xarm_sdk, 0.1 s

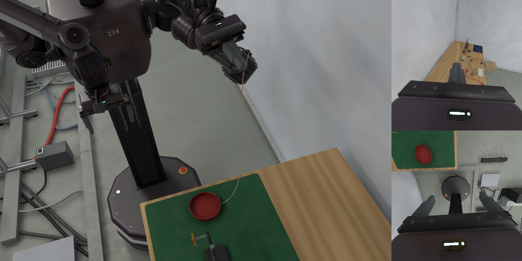R 372 -50 1199, 0 0 -100, 0 -100 0, 110. L 564 282 1441, 95 16 -28, 17 -99 0, 0. Camera 1198 20 1985, -66 14 -74, 31 94 -10
right.set_servo_cartesian([372.3, -49.8, 1198.9, 179.9, 0.1, 0.0])
right.set_gripper_position(850)
left.set_servo_cartesian([564.4, 282.4, 1440.7, 179.3, -73.6, 10.6])
left.set_gripper_position(0)

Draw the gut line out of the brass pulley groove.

right.set_servo_cartesian([372.3, -50.2, 1198.5, 179.9, 0.0, 0.0])
left.set_servo_cartesian([559.7, 301.3, 1423.2, 166.6, -71.9, 24.7])
left.set_gripper_position(1)
